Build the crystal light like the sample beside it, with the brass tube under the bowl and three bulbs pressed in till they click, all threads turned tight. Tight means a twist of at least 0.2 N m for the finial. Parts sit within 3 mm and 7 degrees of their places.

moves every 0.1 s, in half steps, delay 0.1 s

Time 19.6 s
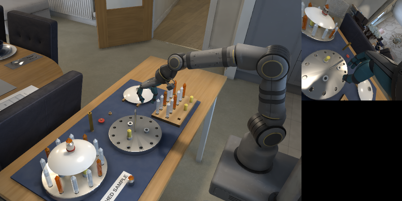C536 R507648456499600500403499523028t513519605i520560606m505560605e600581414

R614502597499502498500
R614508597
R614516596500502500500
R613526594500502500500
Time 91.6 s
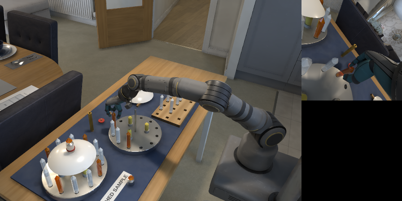C536 R466672455501600500404500530015t513520604i513559606m506536560e555609406

R524442517500506500500m499500502
R550432535500512500500
R579438555500518500500
R600452571499522503500
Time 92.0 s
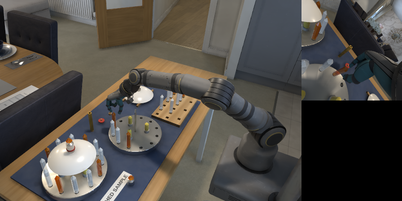C536 R470664457500600500406500533015t513520604i513559606m505536562e559603406

R612470581498526501500e551448498
R618484583500528500500
R620494585500530500500
R620498585500532500500
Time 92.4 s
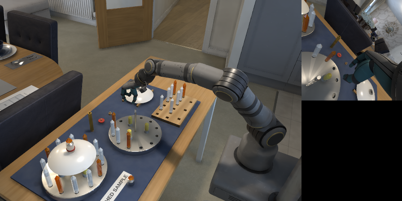C536 R487659469499600500411499546015t513520604i513559606m505536563e567595406

R623502586499532498500
R623508586499530498500
R621516586499528498500e531480520
R615526582500526500500e525486525
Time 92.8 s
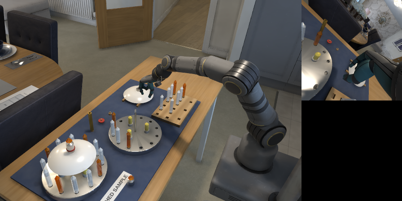C536 R505659482499600500420499560015t513520604i513559606m505536563e574590409

R594552567500520500500e511496528
R568572549500514500500e500502532
R539576528
R518566514
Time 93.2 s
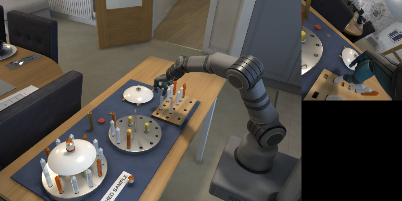C536 R519666492499600500426499567015t513520604i513559606m505536563e575590412

R508544505
R503524501500502500500
hold
hold
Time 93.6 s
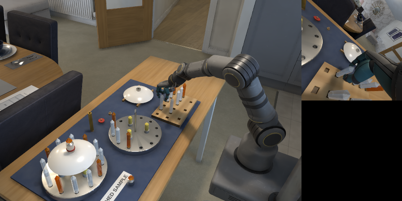C536 R521674493499600500427500569015t513520604i513559606m505536563e574591415

hold
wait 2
R499500503t500503500i500496500
R498500501t500505500i500494500
Rt500505500i500493500
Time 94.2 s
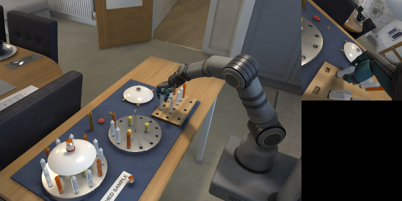C536 R521674493499600500427499569014t513520604i513559606m505536563e573591415

R498500501t500504500i500493500
Rt500504500i500493500
R499496503t500501500i500497499
R501484502t500504499i501494498m500500499
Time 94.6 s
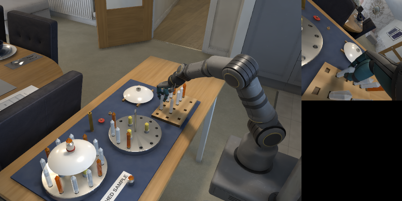C536 R521674493499600500427499569006t513525605i513551606m505536563e573591415

R500468496t501509497i502491496m501500497
R498454473i501492497
R495446442t501510497i501492497m500500497
R493454409m500500497
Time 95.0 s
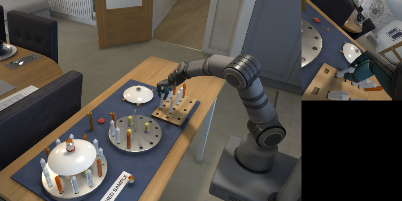C536 R521671492499600500427499569005t513525604i513550605m506536560e575590414

R490464384e549478417
R484478369499498498500
R477486363i501491498m500500497
R470492361
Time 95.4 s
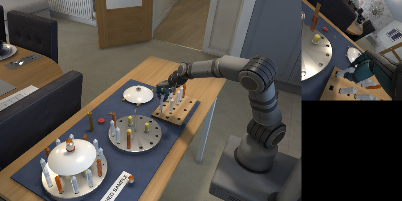C536 R519665477499600500427499569005t513525604i513550605m506536558e582586402

R462496362
R454498363m500500498
R447500366
R440502371500498500500
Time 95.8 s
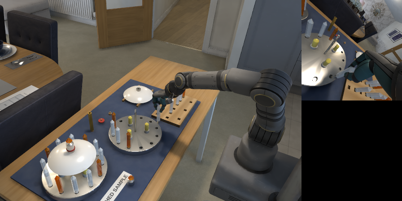C536 R514664455500600500427500568005t513526604i513550606m506537555e585589386

R435504375m500501499
R431508383e487560428
R434514395
R450522421
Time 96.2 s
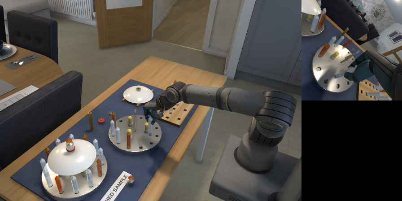C536 R504664436500600501427500568005t513526604i513550606m506537553e585597373

R468526450
R484520474
R492512490
hold
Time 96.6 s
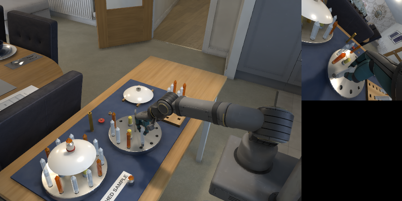C536 R498668425500600501427500568006t513526604i513550606m506538553e583603367

hold
hold
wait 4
R498500505
R495500508
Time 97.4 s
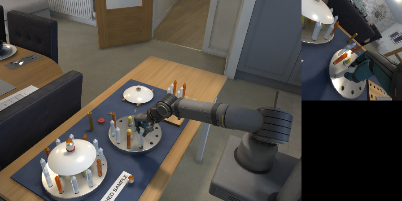C536 R497668425500600500426500568006t513526604i513550606m506538553e582604367

R493500509
R494500507
R495504504
R499508503
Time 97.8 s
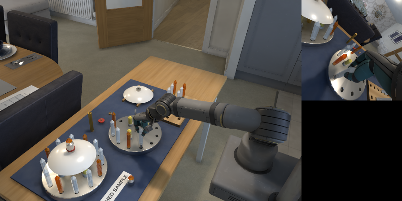C536 R496668425500600500426500568006t513526604i513550606m506538553e581604368

R499510503t500508498m500500499
R501512504
R501512504
R503512501
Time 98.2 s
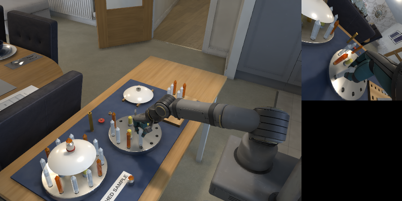C536 R496670426500600500426500568006t513525604i513550606m506538553e581604368

R504512500
R504514499
R504512499
hold
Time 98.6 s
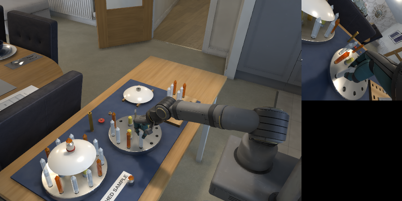C536 R497672425500600500426500568006t513525604i513550606m506538552e581604368

hold
hold
hold
Rt500505499i501494498
Rt500501500i500499500
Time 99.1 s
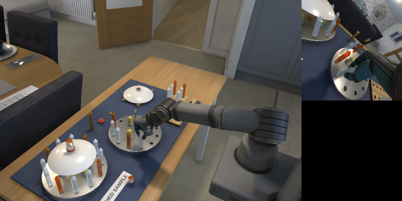C536 R497673425500600500426500568006t512525604i513550606m506538552e581604368

Rt500499500i500501500
Rt500499500i500502500
Rt500498500i500502500
Rt500498500i499503500
Rt500494500i499508500m500499502
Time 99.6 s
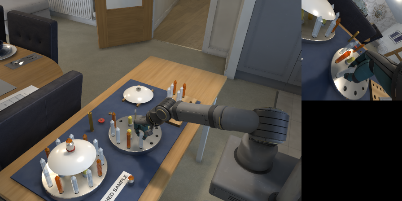C536 R497673425500600500426500568009t512523605i513553606m506537552e581604368

Rt501496500i500506499m500499503
Rt500499500m500499507
Rm500500507
R501492502t500501500
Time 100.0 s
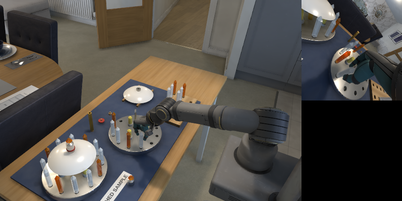C536 R497673425500600500426500568016t513519605i513559605m506536556e581604368

R501474502m500501503
R507456512
R522442541
R540440570500498500500
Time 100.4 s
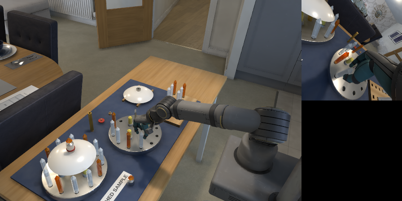C536 R497670425500600500426500568015t513520605i513559605m506537561e582603368

R558452600
R567468618499498498500e518444564
R573482628499498498500e513446574
R576490631499496498500e514448582
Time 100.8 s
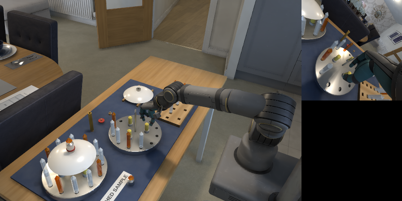C536 R505662440500600500426500567015t513520605i513559605m506537562e585594378

R577494633e518448592
R578498631e521452599
R576502631500498500500e523458605
R576506631e524466608
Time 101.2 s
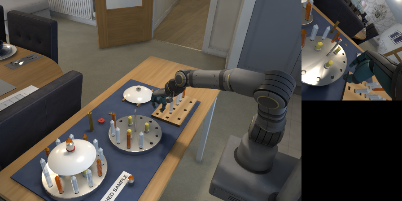C536 R517661460500600500425500566015t513520605i513559605m506537562e588586393

R576512631500498500500e525474610
R571522623502498499500e517484601
R558544600e498496584
R541560574503498501500e479506564
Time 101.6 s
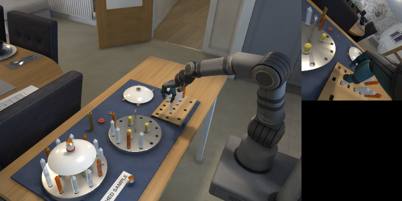C536 R527663477501600499424501565015t513520605i513559605m506537562e591583406

R525566544
R515556522
R507536508
R503518503
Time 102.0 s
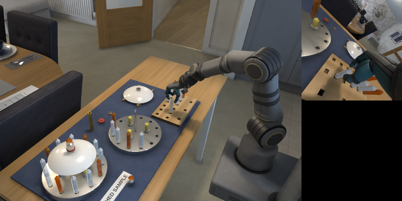C536 R533672486500600500423500564015t513520605i513559605m506537562e588584414

R501508502
hold
hold
hold
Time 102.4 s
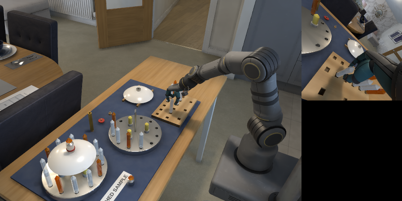C536 R533674487500600500423500564015t513520605i513559605m506537562e587584415

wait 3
R498500501
hold
hold
Rt500505500i500496500
R499500498i500495500
Rt500505500
Rt500504500i500495500
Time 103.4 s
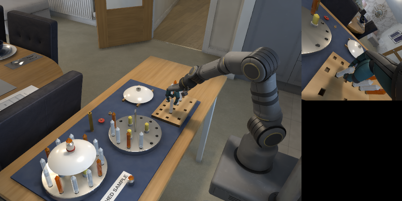C536 R533674487500600500423500564010t513524605i513556605m506537562e587584415

Rt500504500i500495500
R501498502t500505500i500495500
R501484502t500503499i500497499
R496468500t501507498i501494498m500500499
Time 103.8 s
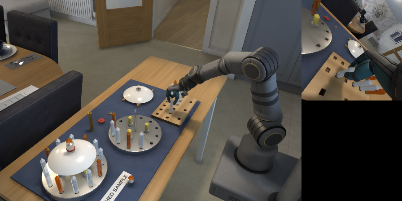C536 R533674486500600501423500564006t513526605i513553606m506537562e587584415

R471452492t501508497i502492497m500500497
R442444482t501509497i502491497
R409452470500498500500m500500497
R385464463m500500497
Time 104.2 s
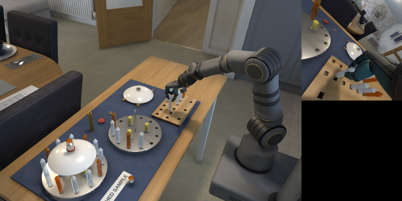C536 R528667485500600500423500564004t513527604i514552605m506537559e586584411

R370478458500496500500
R362488454
R362494452498496501500m500500498
R362500452e416560472
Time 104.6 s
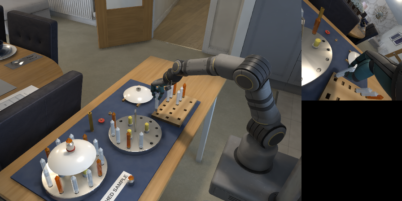C536 R508663479501600500422500563004t513527604i514552605m506537556e574591406

R362502452498496501500e419568478
R362506454i500492498m500500498
R367510455
R378514457
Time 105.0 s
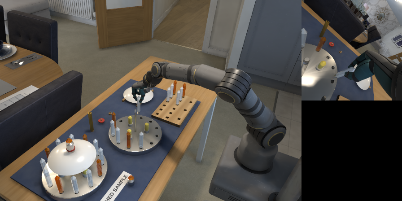C536 R490663472501600500421501562004t513528604i513552605m506537555e564598403

R409520469501498502500
R440524478
R470522490
hold
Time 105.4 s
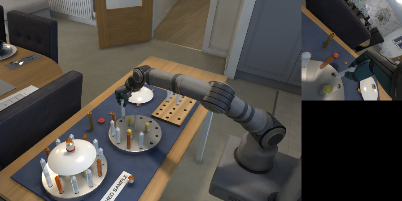C536 R473667466501600500421500561004t513528604i513552605m506537553e555609404

hold
hold
hold
hold
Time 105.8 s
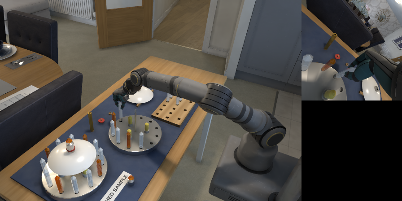C536 R472668466500600500421500561004t513528604i513552605m506537553e555610404

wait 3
R503500501503500501500
R504502499506500504500
R503504497508500505500
R503506497
R502510499
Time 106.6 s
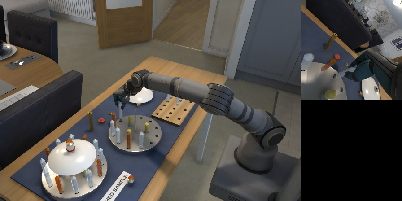C536 R472669466498600503421496561004t513528604i513552605m506537553e556609402

R500512500
R500514500
R500512500
R501512502
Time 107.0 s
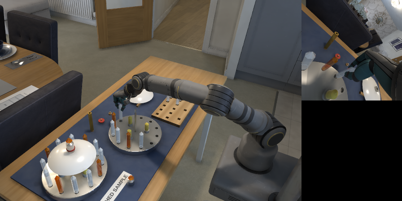C536 R472670466498600504421496561004t513528604i513552605m506537553e555609402

R501512502
R501510502
hold
hold
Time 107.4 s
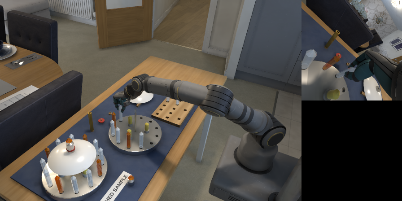C536 R472672466498600504421496561004t513528604i513552605m506537553e555610402

hold
R501500502
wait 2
Rt501504499i501495499
Rt501500500i500499500
Rt500499500i500501500
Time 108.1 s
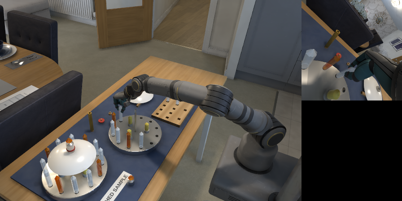C536 R472672466498600504421496561004t513528604i513552606m506537553e555610402

Rt500498500i500502500
Rt500498500i500502500
Rt500497500i500503500
Rt500495500i500505500m500500502
